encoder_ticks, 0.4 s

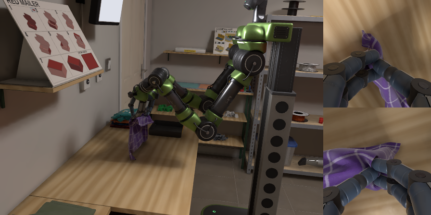R joints -28 30 99 25 -91 134, 594 94 199, 22 1 -98, -19 -98 -5, 0, tips 0 -8 144, 12 2 146, -12 1 146. L joints 17 23 119 32 -96 146, 605 312 248, 26 1 -97, 83 -51 22, 0, tips 0 3 144, 12 -6 148, -12 0 144. Torso joints 572. Base. Camera 238 1663 678, 16 -95 -27, -98 -18 4
1724,2388,3177,2331,1013,3573,0,0,-8,144,12,2,146,-12,1,146,2242,2312,3399,2409,959,3709,0,0,3,144,12,-6,148,-12,0,144,572,0,0,2048

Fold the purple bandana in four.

1714,2338,3241,2315,1010,3595,0,0,13,133,12,-13,138,-12,-14,138,2245,2259,3436,2413,958,3703,0,0,-17,132,12,15,137,-12,13,137,572,0,0,2048
